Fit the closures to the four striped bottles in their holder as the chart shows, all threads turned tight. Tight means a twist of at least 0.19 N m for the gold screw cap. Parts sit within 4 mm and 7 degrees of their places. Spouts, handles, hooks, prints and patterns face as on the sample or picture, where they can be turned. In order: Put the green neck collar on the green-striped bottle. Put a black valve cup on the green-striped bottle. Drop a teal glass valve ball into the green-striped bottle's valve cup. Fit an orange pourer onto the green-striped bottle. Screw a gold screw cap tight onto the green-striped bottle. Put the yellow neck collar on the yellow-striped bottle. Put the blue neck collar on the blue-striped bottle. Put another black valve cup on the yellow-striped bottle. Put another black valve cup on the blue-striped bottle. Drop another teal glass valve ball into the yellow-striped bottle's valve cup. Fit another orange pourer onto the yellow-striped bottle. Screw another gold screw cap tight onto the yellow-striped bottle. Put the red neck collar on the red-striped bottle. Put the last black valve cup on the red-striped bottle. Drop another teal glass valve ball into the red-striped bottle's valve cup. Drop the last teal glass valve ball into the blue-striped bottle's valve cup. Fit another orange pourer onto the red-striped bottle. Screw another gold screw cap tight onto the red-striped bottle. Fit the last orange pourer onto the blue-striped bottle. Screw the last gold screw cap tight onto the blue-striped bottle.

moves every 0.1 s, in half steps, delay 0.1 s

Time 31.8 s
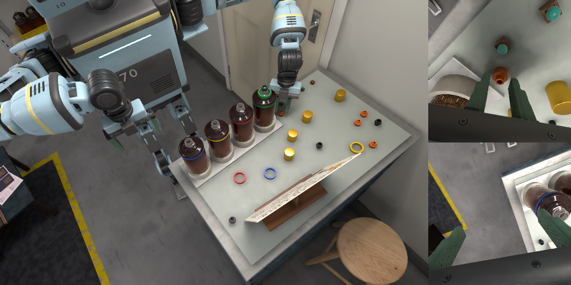C558 R425656349500600501589500545110e351597329 L541716409491595472595500469029e541630494

L500500500498502499471
hold
L500502500500500500500
hold
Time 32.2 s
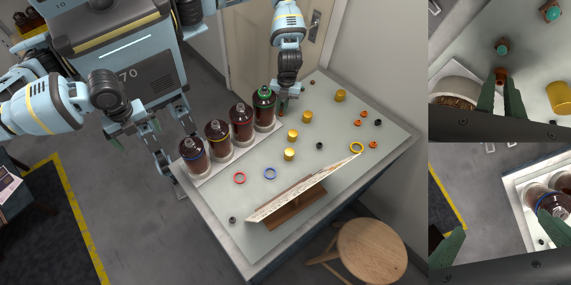C558 R425656349500600501589500545110e351597329 L541716409491595471595500468013e541630494

hold
hold
L500472500
L500442500500498500500
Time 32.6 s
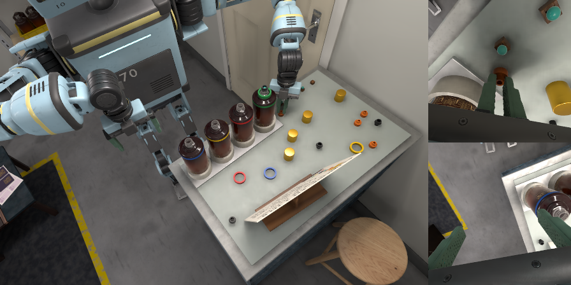C558 R425656349500600501589500545110e351597329 L541716409491595471595500469012e541630494

L498414499500494500500
L497398497500492500500
L497392497500492500500
L495392496502494501500
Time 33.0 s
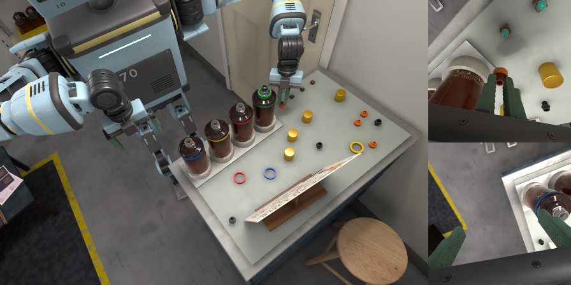C558 R425655349500600501589500545110e351597329 L540699409492595471596499472012e538629500

L491392495502492501500
L488394492499492502500
L477396488499492502500
L467402480500492500500
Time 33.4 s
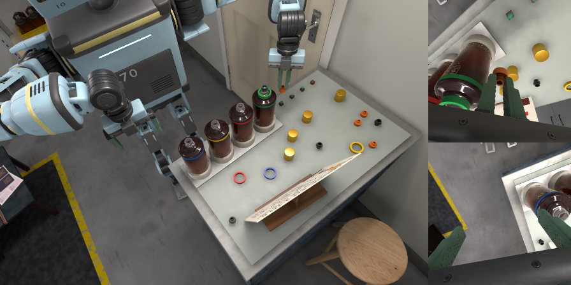C558 R425656349500600501589500545110e351597329 L539676408494595471598500478012e538627501

L447420470500492500500
L432444463502494501500
L440470465502494501500
L454490474
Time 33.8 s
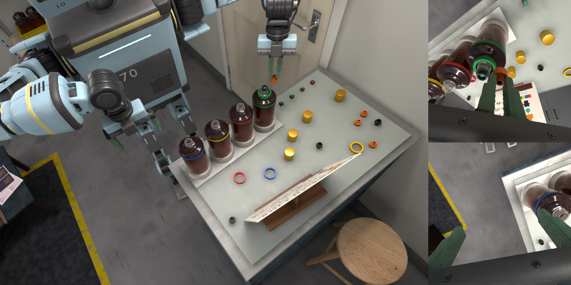C558 R425656349500600501589500545110e351597329 L528658402496596471599500484012e541624493

L475500485
hold
L500500500
hold
